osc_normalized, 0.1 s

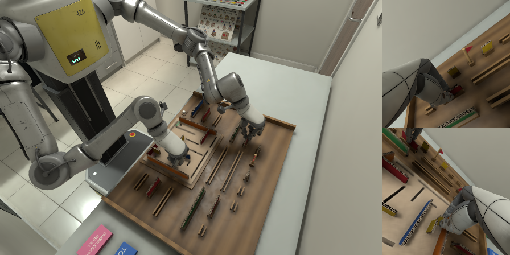R 604 -130 63, -7 -13 -99, 100 -1 -7, 0, tips 17 41 134, 18 58 136, 7 48 68, -11 47 60. L 791 119 47, 0 0 -100, -100 0 0, 0, tips 17 -39 135, 18 -56 136, 7 -47 80, -11 -43 70. Base. Camera 865 -427 698, -35 55 -76, 86 50 -3

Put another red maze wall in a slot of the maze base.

[0.000, -0.002, -0.005, 0.031, -0.032, 0.000, 1.00, 0.000, 0.000, 0.000, 0.000, 0.000, 0.000, 0.000, 0.000, 0.000, 0.000, 0.000, 0.000, 0.000, 0.000, 0.000, 0.000, 0.000, 0.000, 1.00, 0.002, -0.011, -0.003, 0.000, 0.000, 0.000, 0.000, 0.000, 0.000, 0.000, 0.000, 0.000, 0.000, 0.000, 0.000]
